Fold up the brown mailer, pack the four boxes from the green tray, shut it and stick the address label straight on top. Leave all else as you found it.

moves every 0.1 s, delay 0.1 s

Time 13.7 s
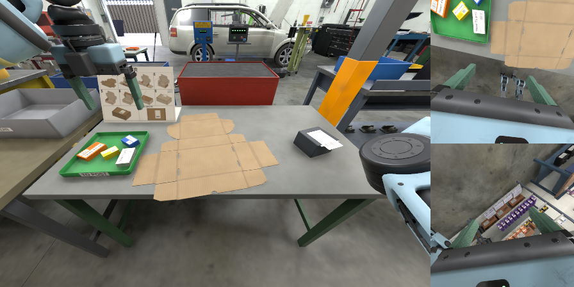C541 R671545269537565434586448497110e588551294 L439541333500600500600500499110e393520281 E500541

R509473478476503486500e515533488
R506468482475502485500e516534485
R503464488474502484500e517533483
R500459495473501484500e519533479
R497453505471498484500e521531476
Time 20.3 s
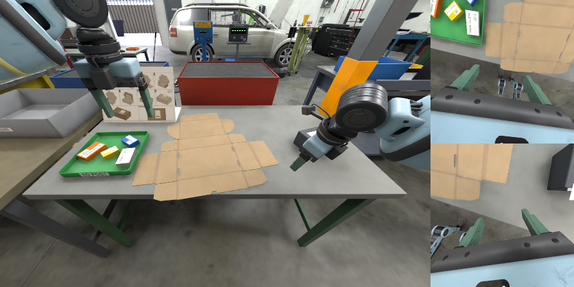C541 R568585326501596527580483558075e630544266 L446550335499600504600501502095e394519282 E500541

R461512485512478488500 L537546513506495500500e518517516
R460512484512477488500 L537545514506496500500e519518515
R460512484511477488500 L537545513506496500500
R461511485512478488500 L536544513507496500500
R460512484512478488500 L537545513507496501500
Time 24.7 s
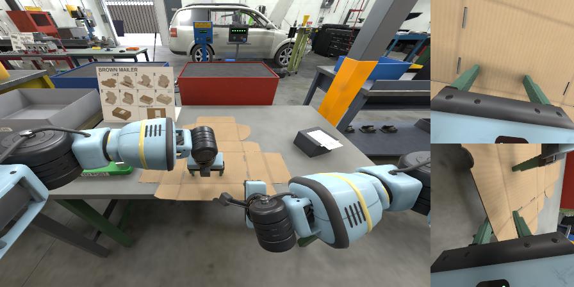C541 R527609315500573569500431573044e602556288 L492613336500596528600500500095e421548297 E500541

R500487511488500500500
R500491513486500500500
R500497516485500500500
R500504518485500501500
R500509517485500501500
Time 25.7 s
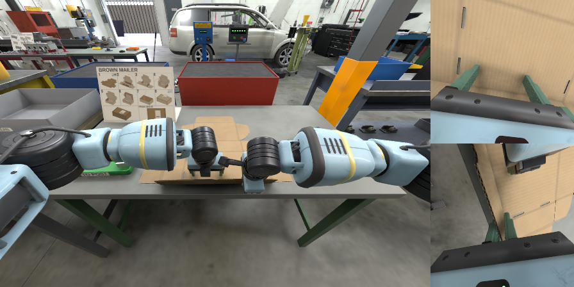C541 R527609324499594534500466594004e602549289 L492614337500596528600500500095e421548297 E500541

R501502501500501500500
hold
hold
L497508497498501500460
L481498501498502500460
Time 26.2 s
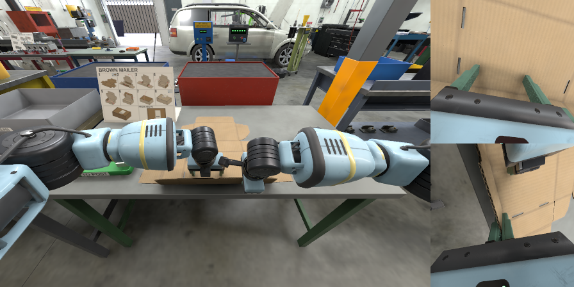C541 R527608324499594535499465594003e602549289 L492614337500596528600500500095e421548297 E500541

L462486506498502499460
L450477508499502492460e445489482
L448479503499504485460e433495472
L448487498499505478460e427506460
L450494495499506474465
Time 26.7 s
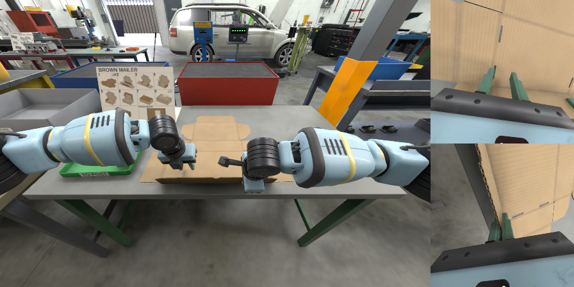C541 R527608325500594535500465594003e602548289 L471606338515595525599486494027e400545289 E500541

L451495494499507472500
L451496492500507472500
L455496484501506475500
L461498472500505479500
L477500458500503487500
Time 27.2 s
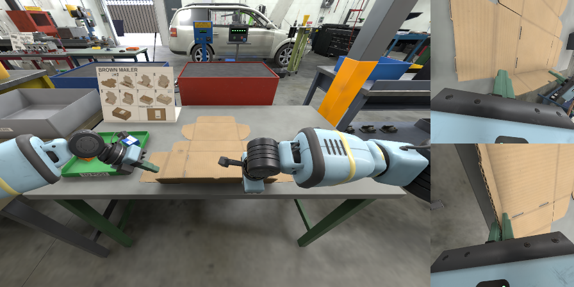C541 R527609325500594535500465594003e602549289 L446603331561577521579441484000e369553261 E500541

L494503451
L518506456e490495479
L534508471e501500502
L532506501e510504522
R500502500 L520504527
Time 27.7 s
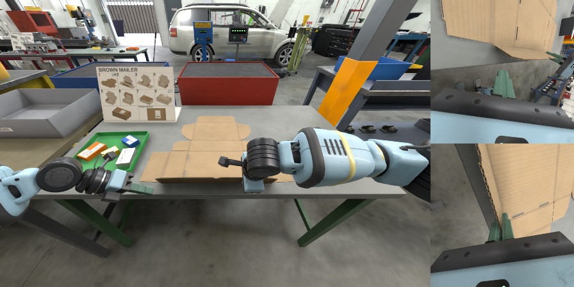C541 R527608325500593535500465593003e602549289 L451605312567572520574435483000e361553246 E500541

L510497539
L507490539
L513487536
R500502499 L523488533
L533491524500500500500
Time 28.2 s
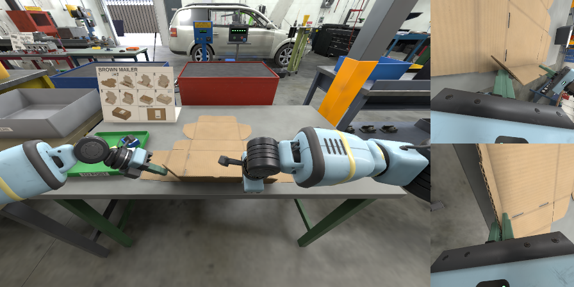C541 R527608325500594535502465594003e602549289 L458602331567572519574435483000e370555261 E500541

L539495515e524499528
L541499503e520497522
L540503492
L535507480
L528509474
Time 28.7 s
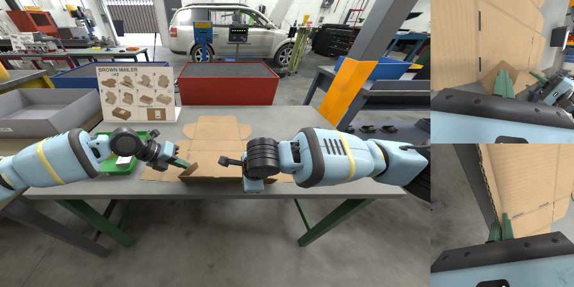C541 R527608325500593535501465593003e602549289 L478601334567572519574436483000e381555275 E500541

L517507481
hold
hold
hold
L485492515
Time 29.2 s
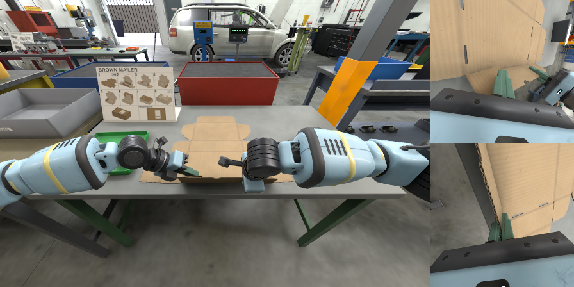C541 R527608325500594535500465594003e602549289 L484603328567572520574435483000e383556276 E500541

L470483530
L463479537
L464483537e498492500
R500500497499500503500 L462488538
R501498494499500505500 L461492538
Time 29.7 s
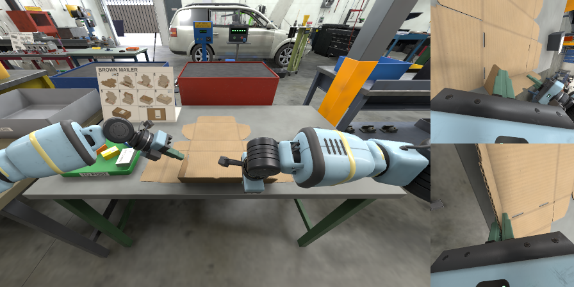C541 R527608324500594535500465594003e602548289 L468595343567572519574435483000e381554275 E500541

R502496492499500506500 L461495538
R502495492499500506500 L462496538
R501496492499500506500 L462498538
R501496493499500506500 L465502537
R501496493499500506500 L477515530
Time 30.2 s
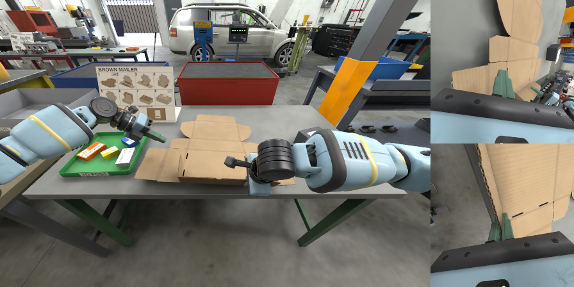C541 R528606320491593535503465594003e608549285 L447592364567572519574435483000e386554279 E500541

R501496493499500506500 L491528521e523508514
R501498495 L503536511e518512509
L511534504e512514504
L520526501
L526510501
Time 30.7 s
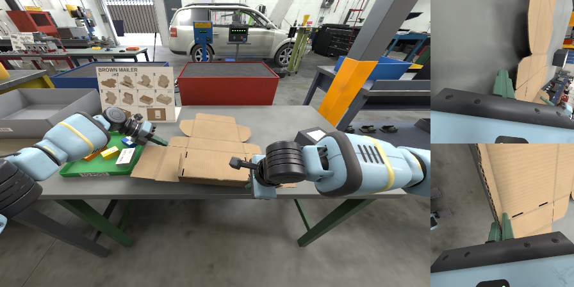C541 R529605318486593535505465594003e611549283 L446608371567572519574435483000e397560285 E500541

L524486500
L516468499
R499501500499501500500 L516462500
R498503500499500498500 L522471500
R498506501499500495500 L531484500e509489507
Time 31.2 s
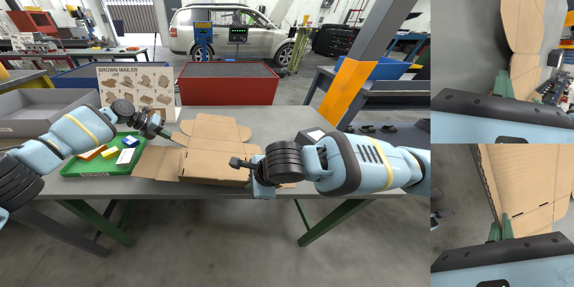C541 R528605318487593535505465594003e611550283 L458597372567572519574435483000e398557287 E500541

R498507500499500493500 L537497500
R498507500499500493500 L538511500
R498507500499500493500 L538520500
R498505500499499495500 L534527499
R498503499499499497500 L529530499
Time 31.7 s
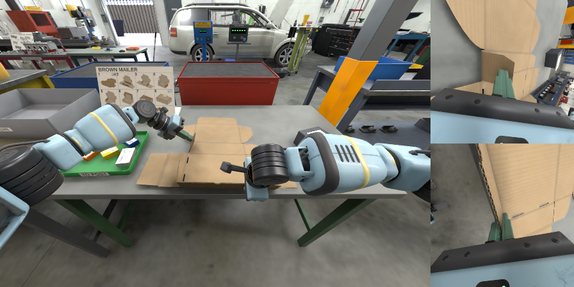C541 R528608318499594535502465594003e605549287 L477600371567572519574435483000e407556291 E500541

L520528500
R500502500 L512524500
R500502500 L506514500
L502505500
hold
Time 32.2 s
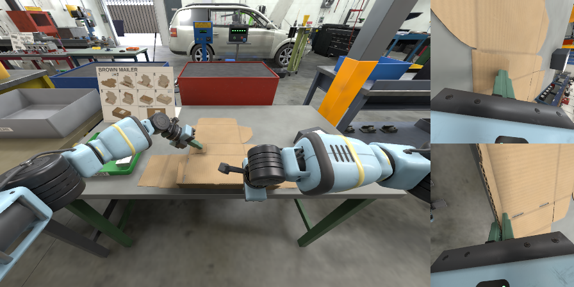C541 R527608318501594535501465594003e603549288 L484610372567572519574435483000e414563293 E500541

R500502500499499501500 L500500499e498496500
R500500500499499503500 L496482493e485487498
R501498500499499505500 L489463485e471478495
R501496500499500506500 L478458478
R501495500500500506500 L471467471
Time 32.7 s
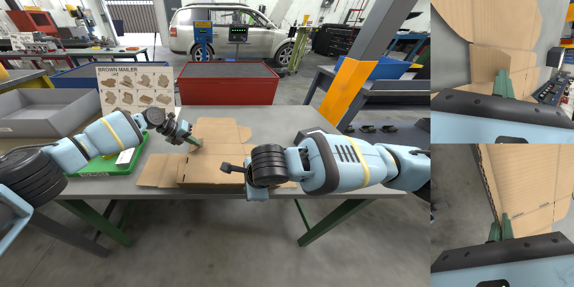C541 R528608318497594534501466594003e605549287 L481601367567572519574435483000e408558291 E500541

R501496500500500506500 L465479466
R501496500499500506500 L461485464
R502496500499500506500 L458490465501500500500
R501496500499500506500 L456493468502500500500e459494464
R501498500499500505500 L453496473504500501500e462495461
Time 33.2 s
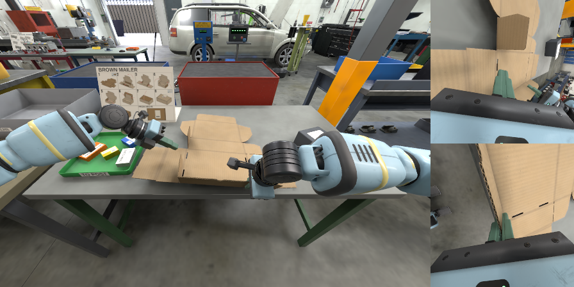C541 R528605318488593535505466594003e610550284 L461591349567572521575436482000e383552277 E500541

L450498477505500501500e466497460
L449500478506500501500e469498458
R499500500 L449500478506500501500e473498457
L450500478506500501500e477496458
L452503479506500501500e481495460
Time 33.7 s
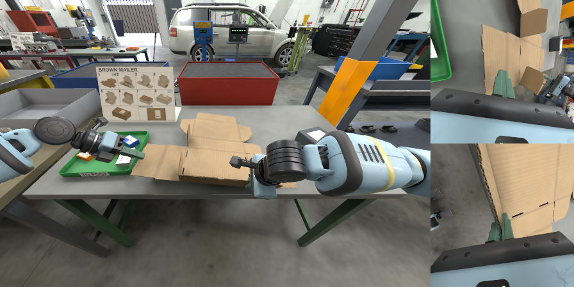C541 R529605318486593535505466594003e612550283 L435590336565570529576440476000e365550255 E500541

L466516484505500501500
L483529490503500501500
L499538496
L509538499
L521526500
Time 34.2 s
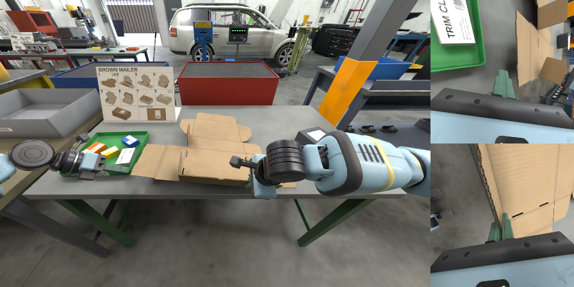C541 R529605318486593535505466594003e612550283 L424603330564569533577442472000e359551242 E500541

L527509500
L525481500
R500501500500500501500 L518458500499500500500e501487506
R499502500500500499500 L522451500496500499500e503486511
R499505500499500496500 L533458500493501499500e508489521
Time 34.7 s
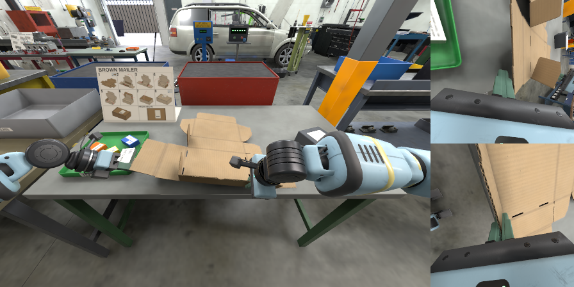C541 R528605318486593535506465594003e612550283 L435596330564570532577442473000e361552246 E500541

R498506500499500495500 L545473501491501498500e515493532
R498505499499500495500 L552485501491501498500
R498505499499499495500 L556493500492501498500
R497504500499499496500 L556497499494501499500
R497504500499499497500 L556501500496500499500
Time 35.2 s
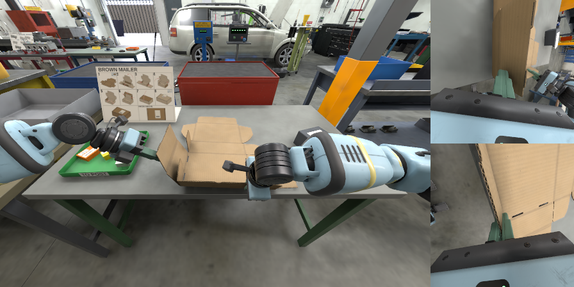C541 R528607318497594535502465594003e606549286 L461585330567572521575436481000e369548262 E500541

R498504500499499497500 L552504500e526498530
R499504499 L533503500e517498518
L512500500
hold
hold
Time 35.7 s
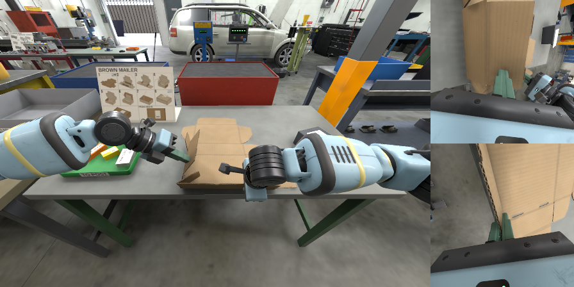C541 R527609318500594535501465594003e604550288 L478586330567572519574435483000e379549274 E500541

hold
L488481506
L477463510501501501540
L478460508505507504500
L489471501509513507500
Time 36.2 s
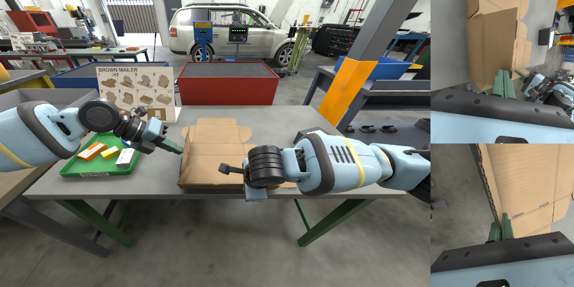C541 R527609318500594535500465594003e603550288 L472577333566572519575437481007e378546273 E500541

L503487494512517510500
R500502500499500500500 L514501488515520512500e509491509
L520510485515521512500
L521512484515521512500
L521514484515521512500
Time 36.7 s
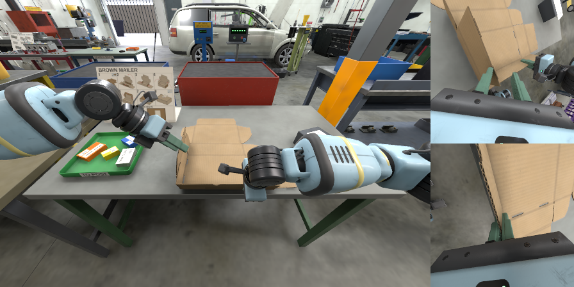C541 R527609318500594535500465594003e603550288 L476573328558580517571461442040e381541276 E500541

L522514484515521512500
L522513485515521512500
L522512484515521512500e517494513
L522512484516521512500e519492513
L521513484515521512500e521492513
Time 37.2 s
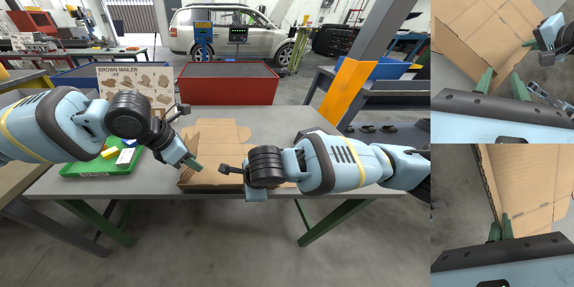C541 R527608318500594535500465594003e603549288 L488580319546587521547497412040e389539283 E500541

L521513484515521512500
L522515484515521512500
L524520487514520512500
L525527493513518510500
L523536502508512506500
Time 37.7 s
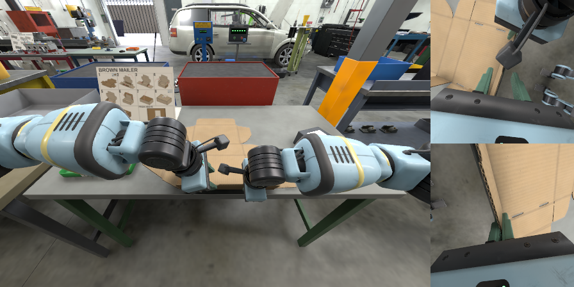C541 R527609318500594535500465594003e603550288 L500589312535589530508529405040e402537290 E500541

L519541511
L516540514501500500500e520520507
L513534513501500500460e516517505
L507519508
L502506503
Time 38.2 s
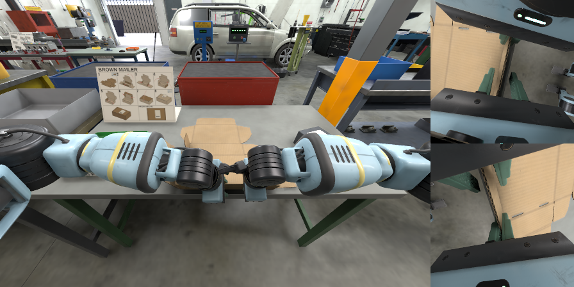C541 R527608318500594535500465594003e603549288 L509608317534588532499534406026e414546295 E500541

hold
hold
hold
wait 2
R501502501499501500528
hold
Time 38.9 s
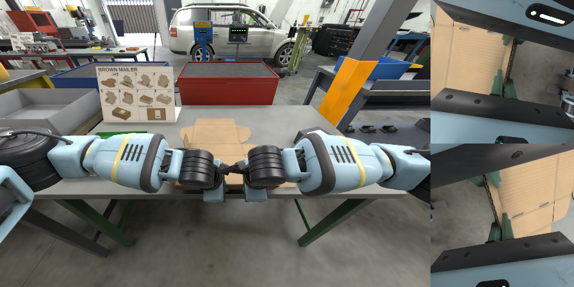C541 R527608318500594535499465594003e603549288 L509608318534588533500535406002e415547295 E500541

hold
hold
R500496499
R500477492e502485500
R501459485499501501469e506475498
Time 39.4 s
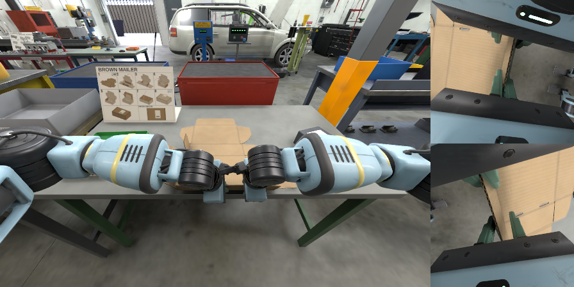C541 R527608318500594534500466594031e603549288 L509608317534588533500536407002e415547295 E500541

R505461483496508506500
R509475485492515512500
R512487488489520516500
R511495490489521517500
R511499491489521517500
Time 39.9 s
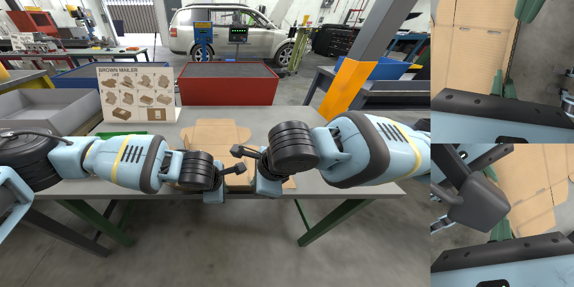C541 R530593310491596526523477595000e611544283 L509609317534588533500535406002e415547295 E500541

R511501492489521517500
R512501493489521517500
R512502493489521516500
R512503493489521516500e526507471
R512505494489521517500e526505468
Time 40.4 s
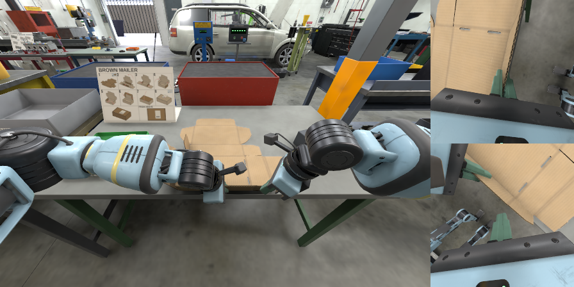C541 R536593306468594514561509579000e626550270 L509609317534588533500535406002e415547295 E500541

R513509496489521517500
R514512498489521517500
R514514499489521517500
R515516500489521517500
R516517500490521516500
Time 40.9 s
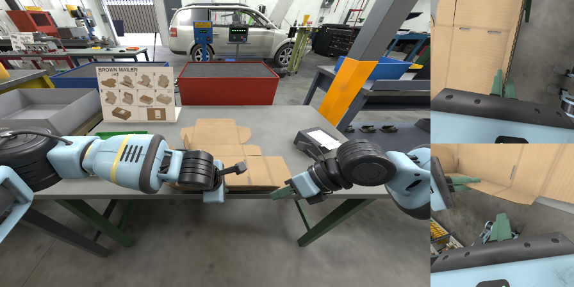C541 R543598304445583513577544545000e637553253 L509609317534588533500535406002e415547295 E500541

R514516503490520515500
R506515517494512510500
R498512533498504504500
R496502541
R496491541e486502529
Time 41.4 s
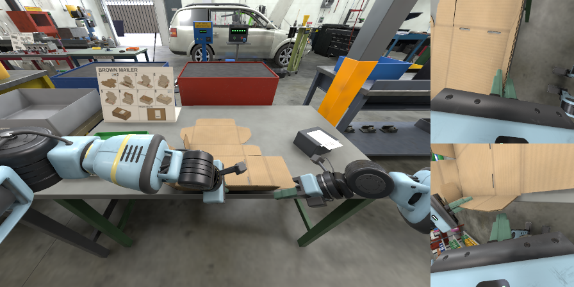C541 R548606311433571519574565517000e640557246 L509609317534588533500535406002e415547295 E500541

R489488538
R478488534
R468491526
R461494516
R459498503
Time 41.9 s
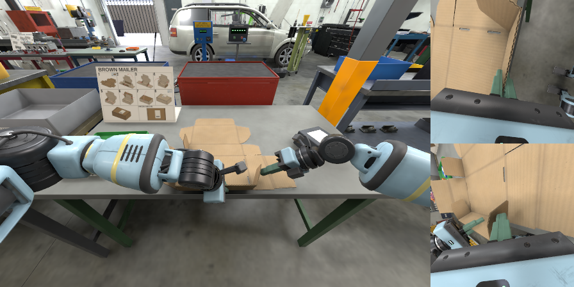C541 R539601329433572519574565517000e630559263 L509608317534588533500535406002e415547295 E500541

R460502492e482502519
R464506481e488501512
R470509475
R484507481
R495503493
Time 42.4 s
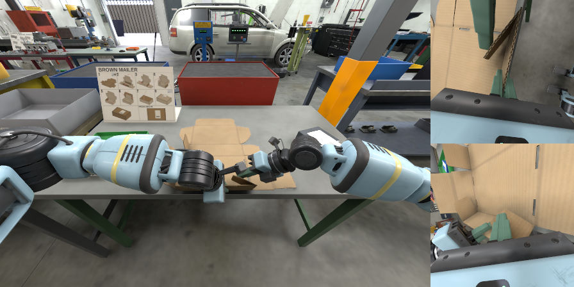C541 R520602324433572519574565517000e622560272 L509609317534588533500535406002e415547295 E500541

hold
R500500500
hold
R503499503
R515491517
R527483531
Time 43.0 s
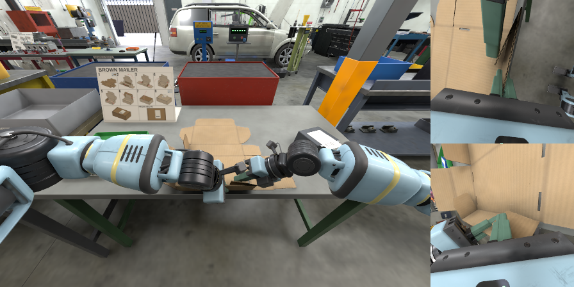C541 R518603323433572519574565517000e622561272 L509609317534588533500535406002e415547295 E500541

R534481538
R535483539
R537487540 L500498498499500498500
R538491540e496494506 L499494497499500495500
R538493540 L498490497499500493500
